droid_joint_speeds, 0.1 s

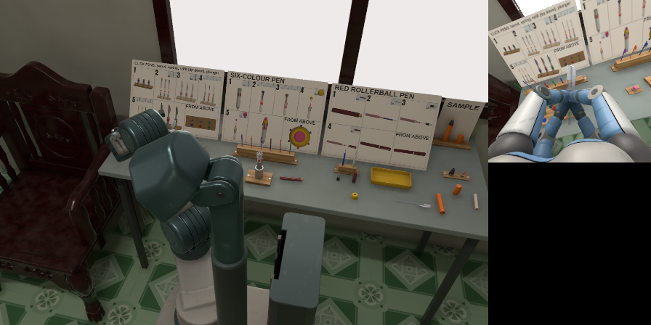R joints 63 -27 26 114 43 -1 -168, 373 -612 209, -3 -83 -55, -45 51 -74, 4, tips 0 -12 156, 11 0 156, 0 12 156, -11 0 156. Torso joints 585. Base. Camera -158 508 1181, 16 -72 -68, -98 -21 -1

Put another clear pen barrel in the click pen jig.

[-0.49, 0.07, 1.29, -0.58, 1.21, -0.68, 0.39, 1.00, 0.000, 0.000, 0.000, 0.000, 0.000, 0.000, 0.000, 0.000, 0.000, 0.000, 0.000, 0.000, 0.000, 0.000, 0.000, 0.00]
